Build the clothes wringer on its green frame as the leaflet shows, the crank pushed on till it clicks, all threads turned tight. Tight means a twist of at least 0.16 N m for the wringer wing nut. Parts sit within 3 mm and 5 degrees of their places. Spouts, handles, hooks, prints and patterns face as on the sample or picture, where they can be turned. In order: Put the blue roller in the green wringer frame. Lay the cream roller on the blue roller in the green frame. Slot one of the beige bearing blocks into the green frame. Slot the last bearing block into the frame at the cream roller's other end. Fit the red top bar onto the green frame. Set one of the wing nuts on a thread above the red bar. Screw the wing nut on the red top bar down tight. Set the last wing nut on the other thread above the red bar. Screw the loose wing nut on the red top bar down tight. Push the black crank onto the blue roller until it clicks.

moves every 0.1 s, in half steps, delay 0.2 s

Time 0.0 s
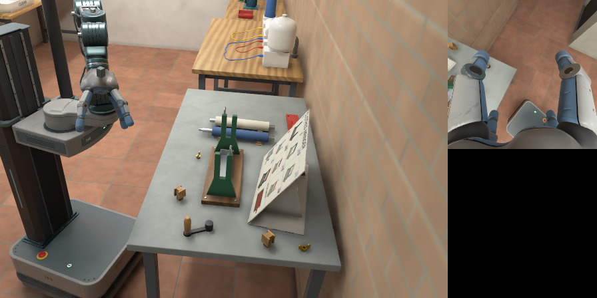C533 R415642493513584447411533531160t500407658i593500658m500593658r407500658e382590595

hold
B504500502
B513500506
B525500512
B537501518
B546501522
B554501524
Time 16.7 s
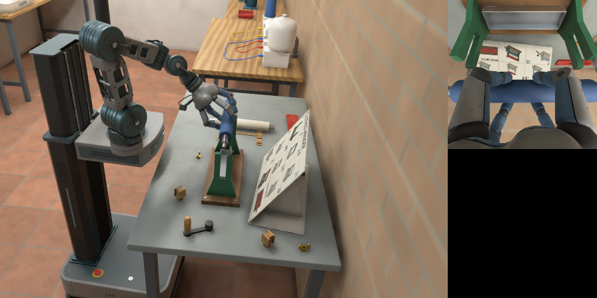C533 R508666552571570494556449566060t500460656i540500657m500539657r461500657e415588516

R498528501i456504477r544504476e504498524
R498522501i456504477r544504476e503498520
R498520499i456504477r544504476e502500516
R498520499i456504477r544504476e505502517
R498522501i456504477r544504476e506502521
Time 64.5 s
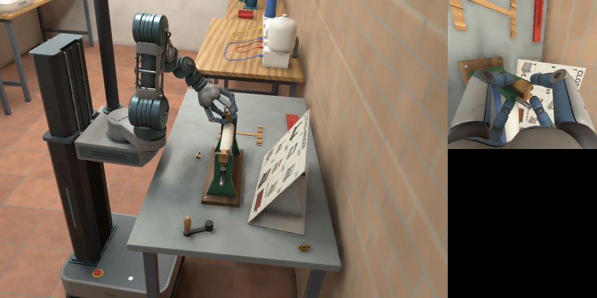C533 R511682588570571494544450425052t500465657i535500657m500535657r467500656e444588549

R500494500
R494478500r494500501
R488460501i502500500m500501500r497500501
R486446502501500502500t500499500r499500500
R486436502499498504500i502500500m500502500
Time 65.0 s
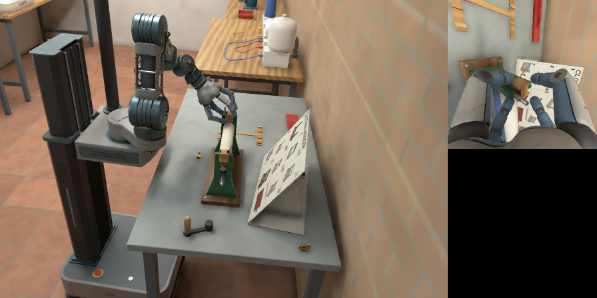C533 R510679588570571494544450425054t500463657i536500657m500536657r462500657e443588548

R488428501498494507500
R492424500499490511500t500499500i501500500e506498447
R498428499500488515500e507502450
R502438499498488515500
R502448499499490513500
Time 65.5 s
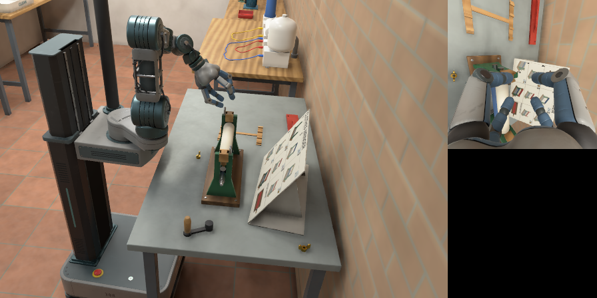C533 R507660588565576498552453428057t500462657i538500657m500538657r462500657e442587534

R502462499500492508500
R502480499499496504500
hold
hold
hold
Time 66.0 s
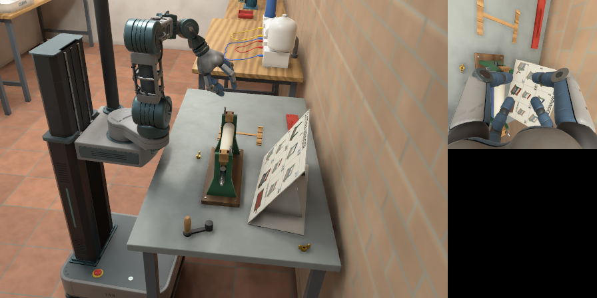C533 R507650588558581502561458433058t500462657i538500657m500538657r462500657e442587528

hold
hold
B498500504
B495500513
B490500524
R499500502 B486500535
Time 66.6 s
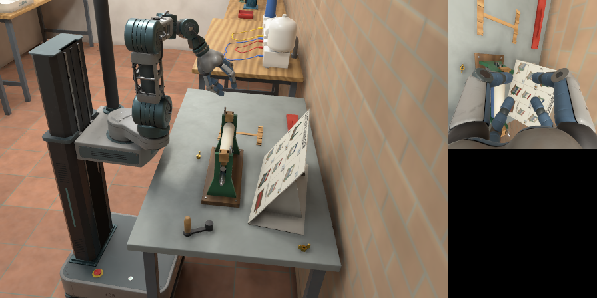C533 R506650589558581502561458433058t500462657i538500657m500538657r462500657e442587529

B482499544
B478499553
B475499559
R498498501 B472498565
B470498571
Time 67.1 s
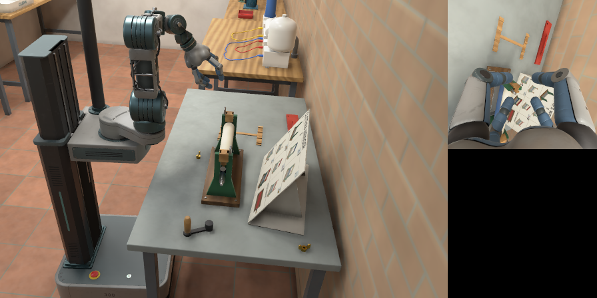C533 R492650608557581511571458444058t500462657i538500657m500538657r462500657e438587536

B469498573
B468498574
R500500500 B467498576
B468498576
B469498574
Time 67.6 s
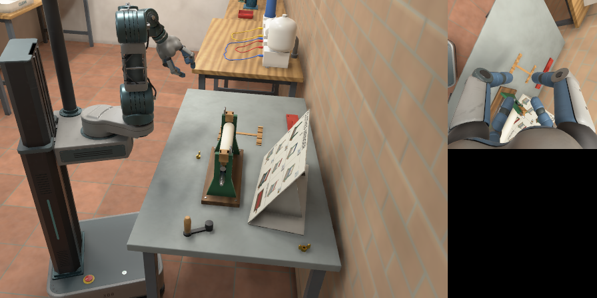C533 R459650632552581527584458466058t500462657i538500657m500538657r462500657e429587549

B470498570
B472498564
B476498558
B479498550
B482499541
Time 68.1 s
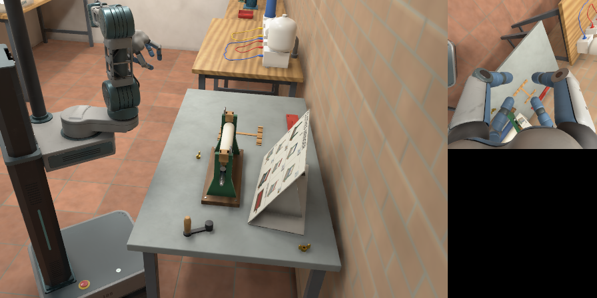C533 R422650647543581540590457490058t500462657i538500657m500538657r462500657e415587559

R501500498 B486499531
B490499522
B495499512
R502500499 B501499503
B510499497
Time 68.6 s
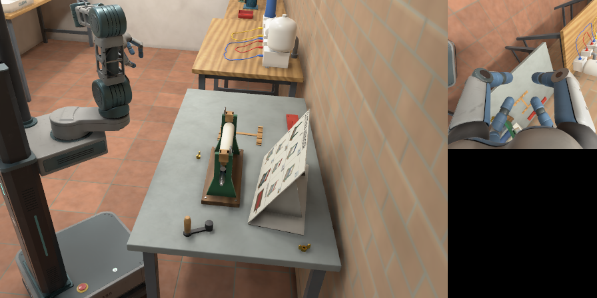C533 R404650650537581545590457502058t500462657i538500657m500538657r462500657e407587562

B521499492
B532499489
B541499488
B550499485
B556499481
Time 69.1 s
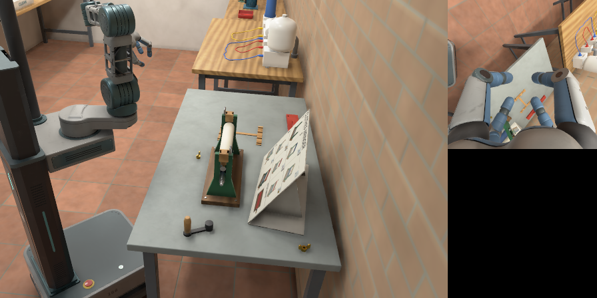C533 R416650655539581544590457499058t500462657i538500657m500538657r462500657e414587565

B561499477
R502500499 B563498475
B564498475
B562499477
B558499479
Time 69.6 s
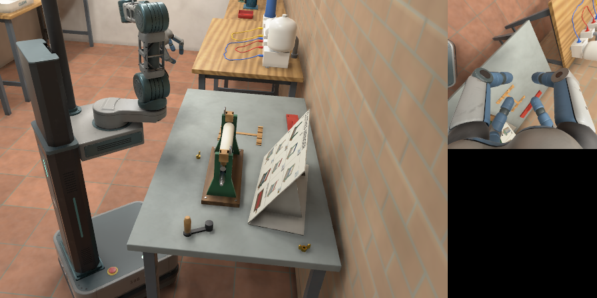C533 R451650669542581540590458491058t500462657i538500657m500538657r462500657e440587579

B551499479
B544499483
B535499487
B525500491
B513500496
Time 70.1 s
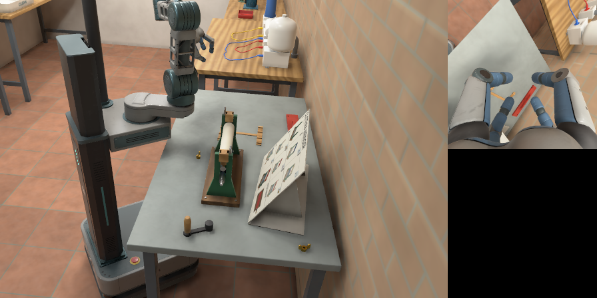C533 R483650678545581537589458484058t500462657i538500657m500538657r462500657e466587590

R496498499
hold
hold
hold
hold
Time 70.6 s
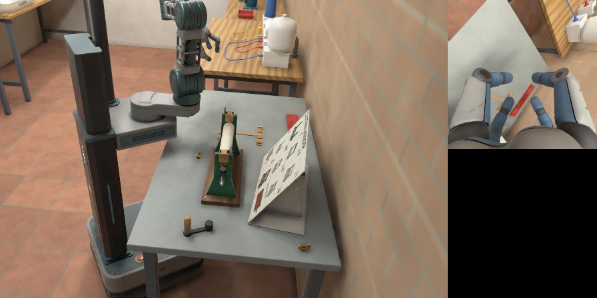C533 R488650680546581536589458483058t500462657i538500657m500538657r462500657e472587593

R500500500
hold
hold
hold
R517510493499496498500t500504500i496500500m500496500r504500500
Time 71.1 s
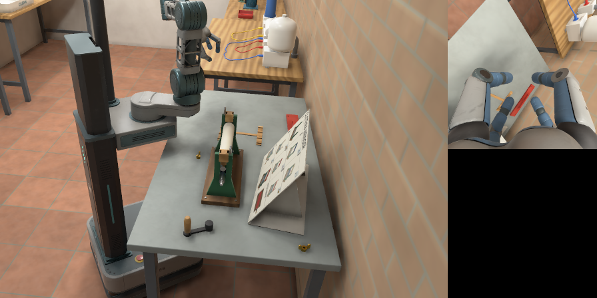C533 R488650680546581536589458483058t500462657i538500657m500538657r462500657e472587593

R538522488497494497500t500511500i488500500m500489500r511500500
R555530481497492495500t500511500m500489500
R563534479497488495500t500503500i495500499m500495499r505500499
R572542474495486495500t500512495i481500492m500480492r519500492
R581546470494486493500t500504499i494500498m500494498r505500498
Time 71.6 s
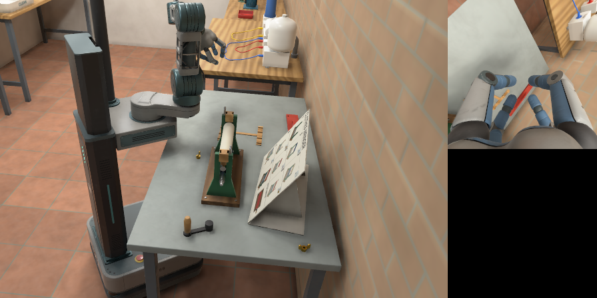C533 R497655677547581537588454488038t500472657i528500657m500529657r471500657e471588588

R585550469494484491500t500511496i483500493m500484493r516500494
R587550468494484491500t500496503i507500504m500507504r493500504
R589550470492484494500t500502500i497500500m500497500r503500500
R589550470492484494500t500494503i511500505m500510505r491500505
R589550470491484496500
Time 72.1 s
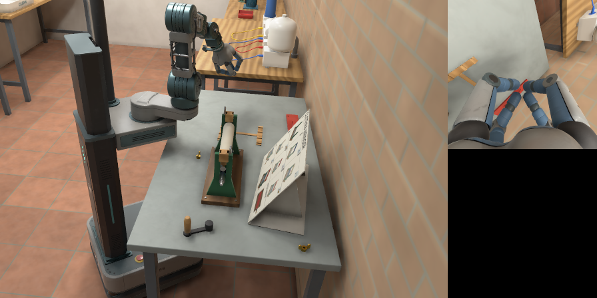C533 R519668669547580538586448504021t500478656i518500654m500518654r481500654e465587584

R591550469487486497500
R592550471484486500500r497500501
R590550472482484501500
R589548470480484503500
R590548472479484506500
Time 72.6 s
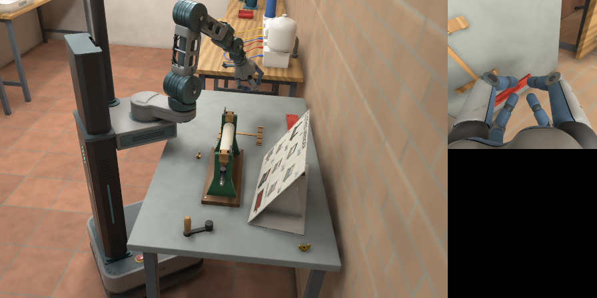C533 R543682661542584534583449522032t500474657i526500657m500525657r475500658e471587595

R590550472477486508500
R590550472475486509500
R590550472474484511500
R588548474474484511500
R583546476476486511500
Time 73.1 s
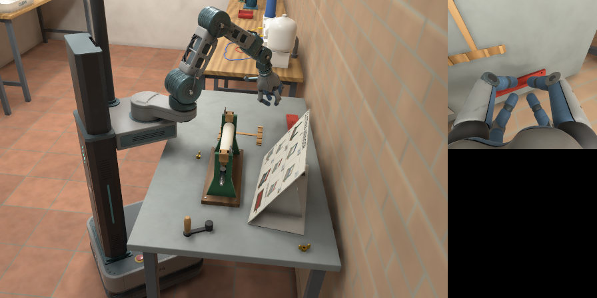C533 R567696653532593520581463544032t500474657i526500657m500526657r474500658e493595607

R575542478478488512500
R563536481480488512500
R555530483484490509500
R544522488487492506500
R535518491490494503500
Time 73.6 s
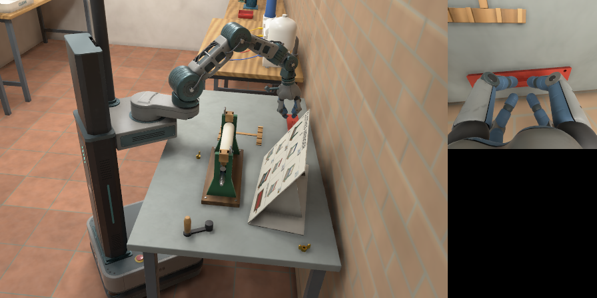C533 R586707647519598505578482560032t500474657i526500657m500526657r474500658e514611617

R519510495
R506502498498500501500
hold
R499500502
hold
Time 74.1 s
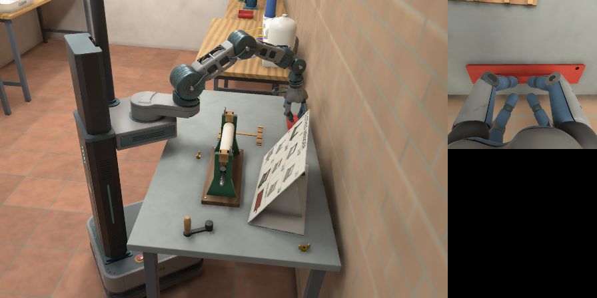C533 R593711644515599499576489564032t500474657i526500657m500526657r474500658e521620621

hold
R503518505
R507536511
R507542511499500498500
R505538505
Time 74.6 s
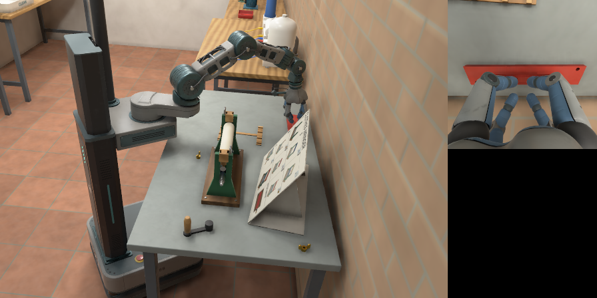C533 R593714645515599498576489564032t500474657i526500657m500526657r474500658e521621622

R502532501
R502530501
R502524501
R500518500e503516495
R500508500e498508494
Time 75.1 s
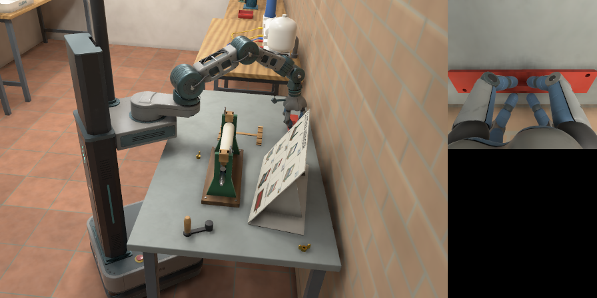C533 R595723646516599498576489564032t500474657i526500657m500526657r474500658e524626624

hold
hold
hold
Rt500505500i495500500m500495500r505500500
hold
Rt500505500i495500500m500495500r505500500
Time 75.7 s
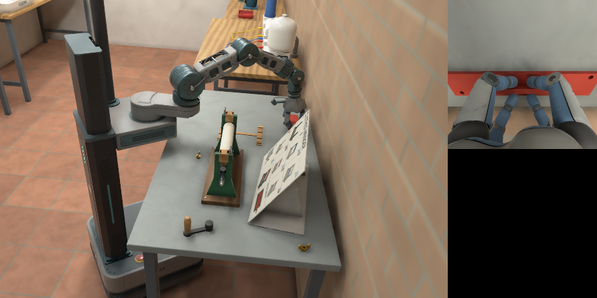C533 R595725646516599498576489564032t500474657i525500657m500526657r474500658e524628624

Rt500501500i499500500m500499500r501500500
Rt500508496i487500494m500486493r514500493
Rt500517490i474500485m500473484r527500484
Rt500523486i466500477m500465476r535500476
Rm500467478r534500478
R500490500t500520488i468500479r533500478
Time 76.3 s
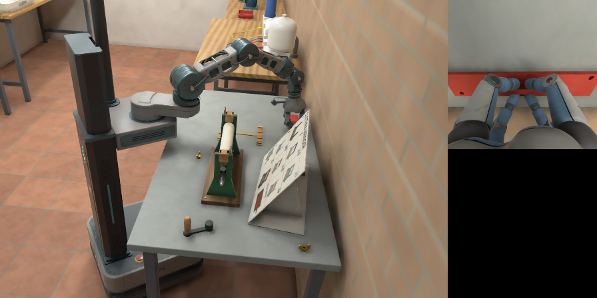C533 R595725646516599498576489564020t500481656i519500656m500520657r480500657e524628624

R500472500
R493454498501500498500t500520489
R482440495501500496500
R468434488500500494500
R450434482499500490500
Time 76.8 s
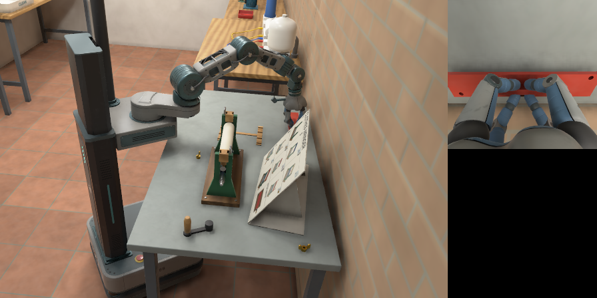C533 R594720646516599499576488564018t500482655i519500656m500519656r481500656e523625623

R433432475501500487500
R422430471500500485500
R415430469500500484500
R413432470500500484500
R413434470500500484500
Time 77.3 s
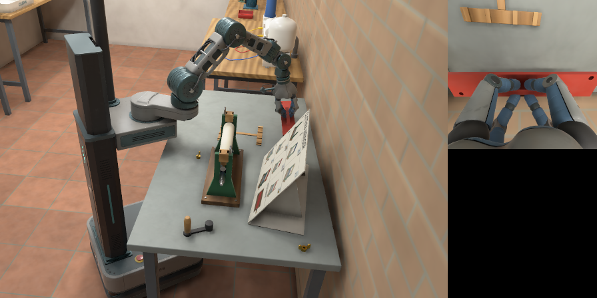C533 R580703641527596499574480564018t500482656i519500656m500519656r481500656e506604614

R415434469500500484500
R413434470500500485500
R413434468500500485500
R415436463500500485500
R418438458501502487500
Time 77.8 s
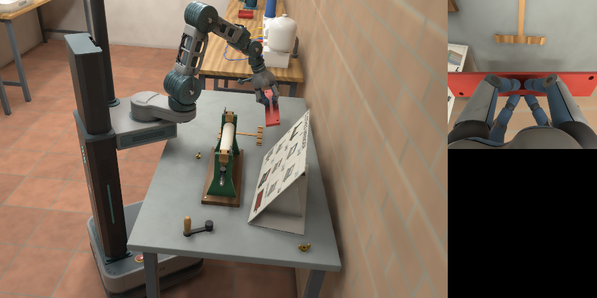C533 R559687633542591500570468564018t500482656i519500656m500519656r481500656e478589598

R422442449500502492500
R426446441499500496500e436508399
R432450431e442512400
R437452420499502504500e437512411
R444460416498502509500e430512426
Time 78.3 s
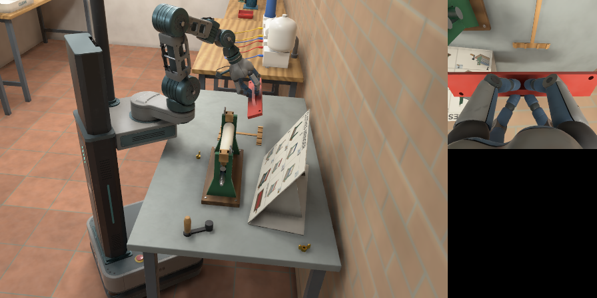C533 R535669620552585500565460564018t500482656i519500656m500519656r481500656e455588573

R450466408499502513500
R461470403500500516500
R469476399499500521500
R470478396497500521500
R474480395497502521500
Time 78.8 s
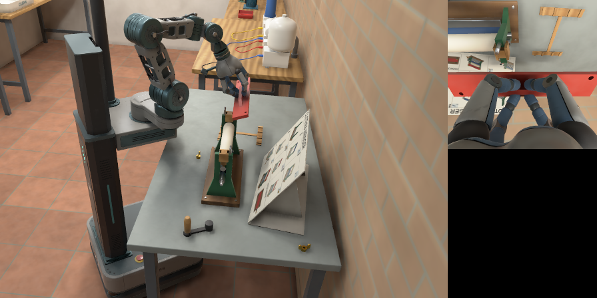C533 R521660596545589500569465564018t500482656i519500656m500519656r481500656e434592555

R475484399499502521500
R477488407499500519500
R480492416498500517500
R482494426498502515500
R485502438497502513500
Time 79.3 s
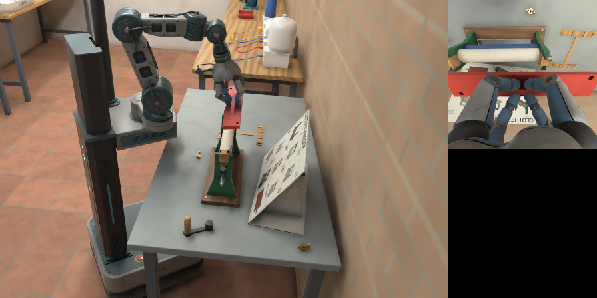C533 R513656568527596499574480564018t500482656i519500656m500519656r481500656e423590565

R487512452499502511500
R492520471
R497524488499500502500
R499520498
hold
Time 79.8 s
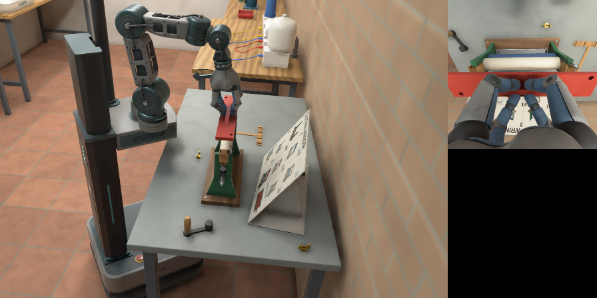C533 R509658553516599498577488563018t500482656i519500656m500519656r481500656e427588567

hold
hold
hold
R500498500
hold
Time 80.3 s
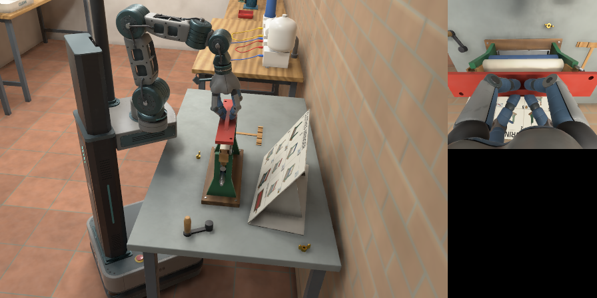C533 R509661553516599497577489563018t500482656i519500656m500519656r481500656e428588567

hold
R500500500
R501504502501500502500
R501506504501498504500
R501508504503498503500
R501508502
R500508500501500502500
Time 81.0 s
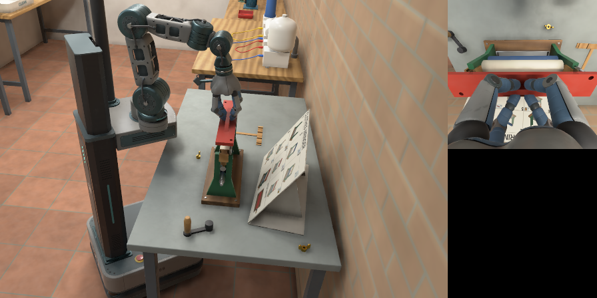C533 R509663553514599498576490564018t500482656i519500656m500519656r481500656e429587567

R500508500
R500508500
R498508501
R498508501t500519489i468500478
R500508500
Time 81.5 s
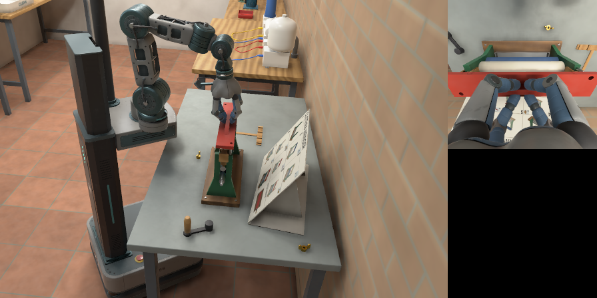C533 R509666553513599499576491564018t500482656i519500656m500519656r481500656e431587567

R500508500
R500510500
R500510500
R500508500
R500508500
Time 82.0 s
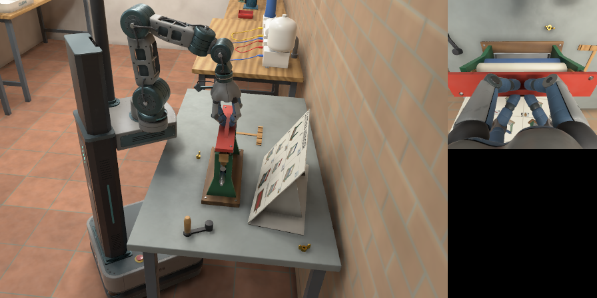C533 R509669553513599499576491564018t500481655i519500656m500519656r481500656e431587566

R498508501
R498508501
R500506500
hold
hold
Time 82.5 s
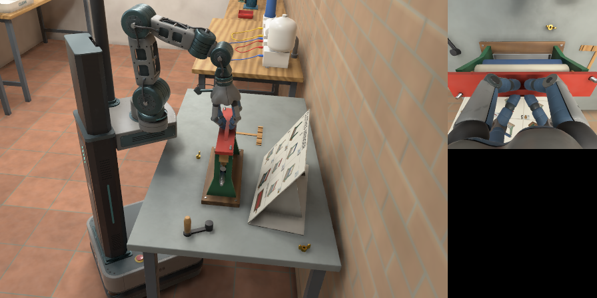C533 R509672553513599499576491564018t500482655i519500656m500519656r481500656e432587566

hold
R500498500
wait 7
R500500500t500514493i475500485m500475485r525500485
Rt500505498i491500496m500491496r509500496
Rt500499500i501500500m500501500r499500500
Rt500497500i503500500m500503500r497500500
Rt500495500i505500500m500504500r496500500
Rt500493500i507500500m500506500r494500500
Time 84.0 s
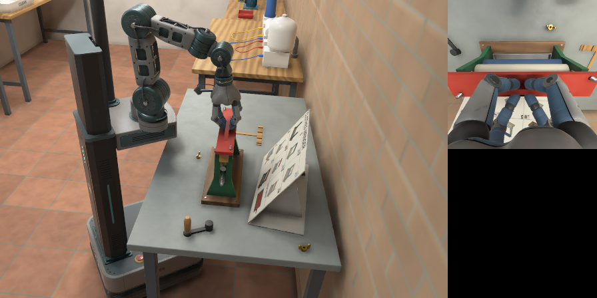C533 R509671553513599499576491564021t500480656i520500656m500520657r480500657e432587566

Rt500493501i507500500m500507500r493500500
Rt500496501i507500501m500504501r496500501
R500498500t500499501i503500501
R500488500i498500500m500497499r503500499
R498476501t500505498i490500497m500491496r510500496
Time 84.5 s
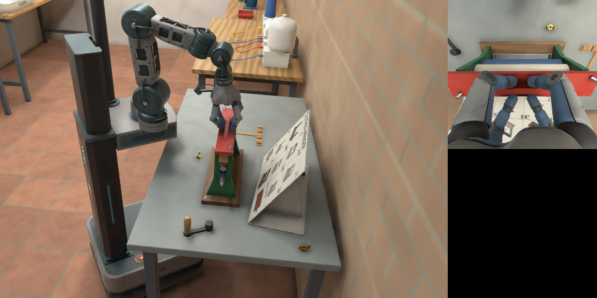C533 R509672553513599499576491564037t500472656i528500656m500528657r472500657e432587566

R496464499500498500500t500500501i500500501m500501500r499500500
R490458494499496498500t500499501
R471466485497488497500
R454478477497480495500t500499500m500502501
R447490473497478495500
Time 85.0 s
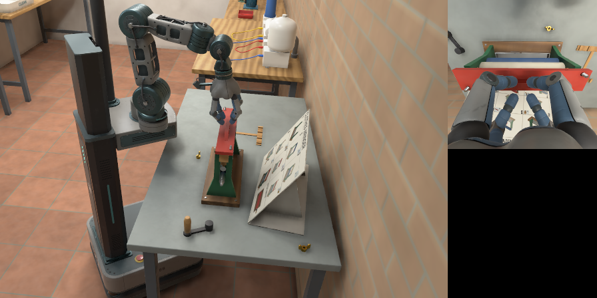C533 R508664553514599499575490565035t500473657i527500657m500526656r474500656e429587567

R452498476497480497500
R474500486498488499500
R491500496
R500502500
R500500500500500500500
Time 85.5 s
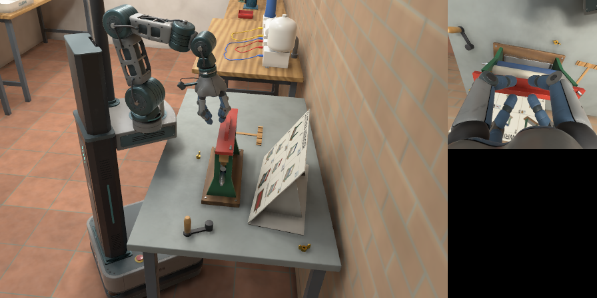C533 R497661547518598498563490577038t500472658i529500658m500528657r472500657e417589569

hold
hold
R502500499e504502507
Re510506520
Re512510530
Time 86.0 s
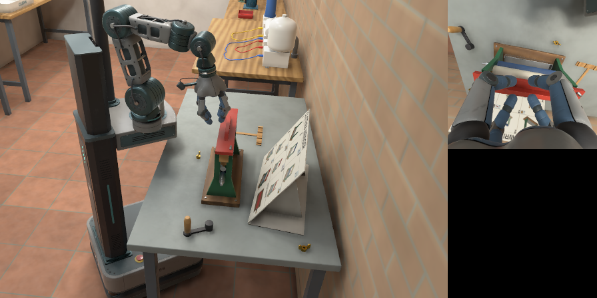C533 R497661547518598498563490577038t500472657i529500658m500528657r472500657e417589570

Re513512534
Re516512537
Re519510540
Re524508541
R500500500e525508541
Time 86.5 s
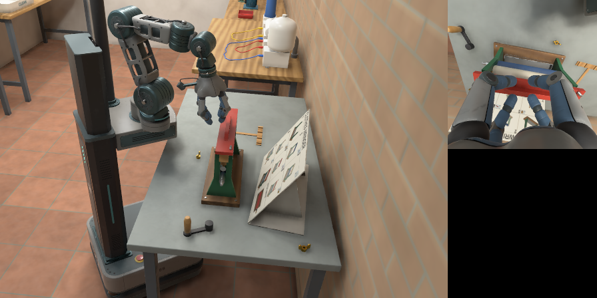C533 R497662547518598498563490577038t500472657i529500658m500528657r472500657e420592577

Re528508542
Re532506543
Re534504543
Re536504542
Re540504541
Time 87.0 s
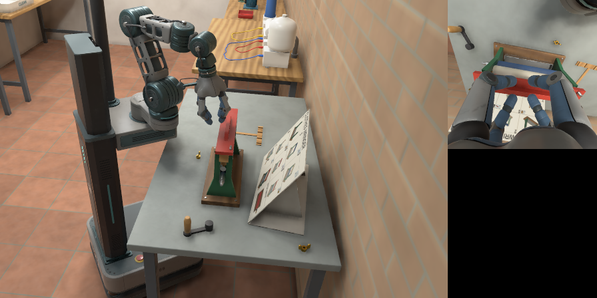C533 R497662547518598498563490577038t500472657i529500658m500528657r472500657e427594589

Re541502539
Re543500536
Re545500536
Re546498533
Re548496531
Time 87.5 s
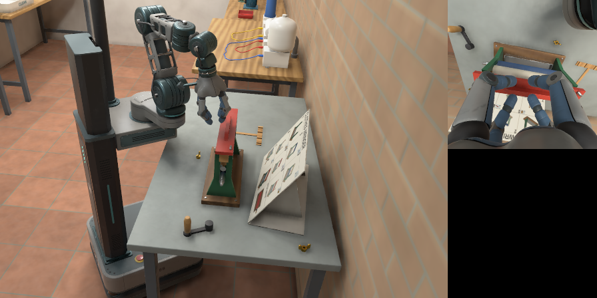C533 R497662547518598498563490577038t500472657i529500658m500528657r472500657e437594600

Re547496529
Re546496525
Re544494523
Re543492520
Re540490518
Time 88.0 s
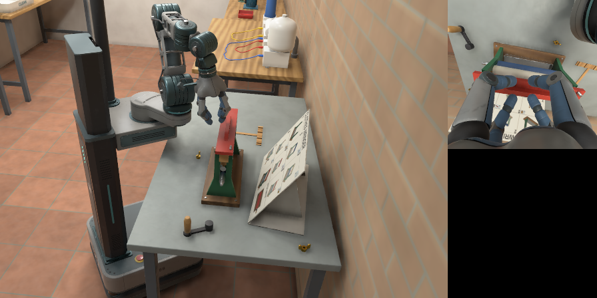C533 R497662547518598499563490577038t500472657i529500658m500528657r472500657e450594608

Re537490515
Re533490514
Re530490511
Re525490510
Re523490508
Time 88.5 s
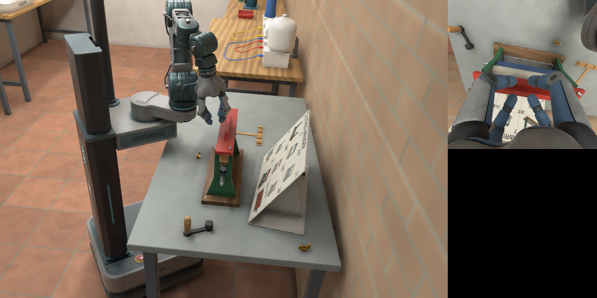C533 R497662547518598499563490577038t500472657i529500658m500528657r472500657e460591613

Re519490507
R496500499500498500500t500505500i494500500m500496500r504500500
R474504488498488499500
R453512480495478495500t500505500m500495500r504500500
R447522481493472496500t500503499i495500498m500496499r503500499e519500493
